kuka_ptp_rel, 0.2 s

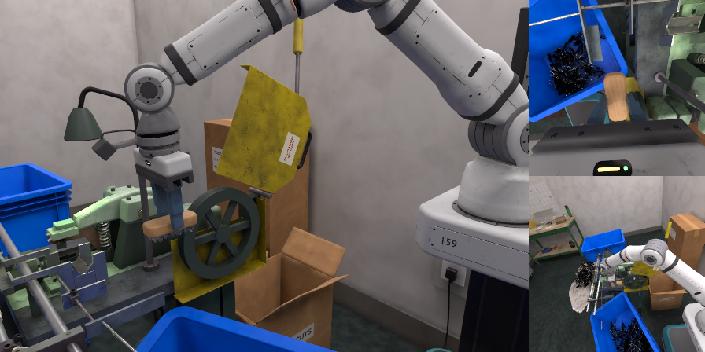R joints 33 45 77 -5 61 -31, 583 -353 869, -9 -3 -100, 1 -100 3, 35. Torso joints 432. Camera 881 219 1121, -65 -71 -27, -74 67 -1

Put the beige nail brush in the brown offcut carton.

PTP_REL {A1 -0.65, A2 -6.95, A3 10.28, A4 0.05, A5 -3.22, A6 5.48}
GRIP(26.3)
